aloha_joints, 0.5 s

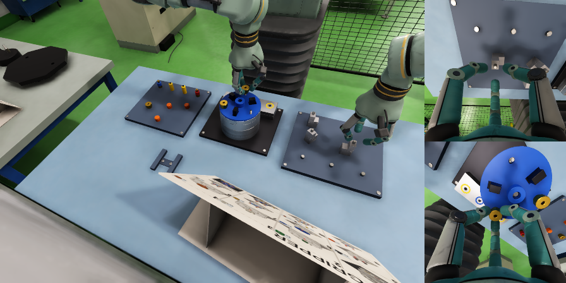R joints 101 15 -97 111 -111 98 -40, 405 -3 129, -1 0 -100, 26 -97 -1, 21, tips 0 -18 146, 17 9 146, -16 9 146. L joints 89 61 -91 110 -125 107 -42, 451 334 83, 0 0 -100, 54 -84 0, 31, tips 0 24 146, 21 -12 146, -20 -12 146. Torso joints 372. Base. Camera 937 171 590, -52 -32 -79, -41 91 -10
[1.551, 1.072, -1.584, 1.927, -2.186, 1.867, -0.738, 0.22, 0.000, 0.024, 0.146, 0.021, -0.012, 0.146, -0.020, -0.012, 0.146, 1.769, 0.264, -1.700, 1.938, -1.936, 1.712, -0.705, 0.15, 0.000, -0.018, 0.146, 0.017, 0.009, 0.146, -0.016, 0.009, 0.146, 0.372, 0.000, 0.000, 0.000]

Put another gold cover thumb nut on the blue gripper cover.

[1.552, 1.072, -1.584, 1.927, -2.186, 1.867, -0.738, 0.22, 0.000, 0.024, 0.146, 0.020, -0.012, 0.146, -0.020, -0.012, 0.146, 1.742, 0.267, -1.694, 1.943, -1.966, 1.722, -0.523, 0.04, 0.000, -0.014, 0.145, 0.012, 0.006, 0.144, -0.010, 0.005, 0.144, 0.372, 0.000, 0.000, 0.000]
